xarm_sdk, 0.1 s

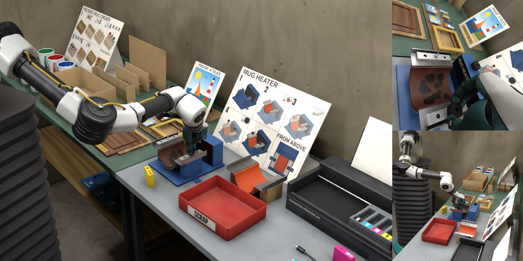R 408 -520 111, 0 -1 -100, 88 47 -1, 19, tips 16 31 123, 23 64 125, 6 65 124, -10 42 56, -22 41 51. Base. Camera -768 -1303 952, 74 48 -48, 54 -84 0
arm.set_servo_cartesian([408.5, -520.3, 111.3, -179.6, 0.2, 118.0])
arm.set_gripper_position(166)
arm.move_thumb(16.2, 30.7, 123.4)
arm.move_index(23.5, 64.1, 125.0)
arm.move_middle(5.7, 64.9, 124.4)
arm.move_ring(-10.4, 41.8, 56.1)
arm.move_little(-21.7, 41.1, 51.3)
base.move(0.0, 0.0, 0.0)

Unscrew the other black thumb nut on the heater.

arm.set_servo_cartesian([409.9, -520.5, 111.8, -179.7, 0.2, 139.4])
arm.set_gripper_position(35)
arm.move_thumb(15.8, 48.7, 117.4)
arm.move_index(22.6, 57.0, 122.1)
arm.move_middle(6.3, 57.0, 121.5)
arm.move_ring(-10.4, 42.8, 56.1)
arm.move_little(-21.5, 41.5, 50.9)
base.move(0.0, -0.1, 0.0)
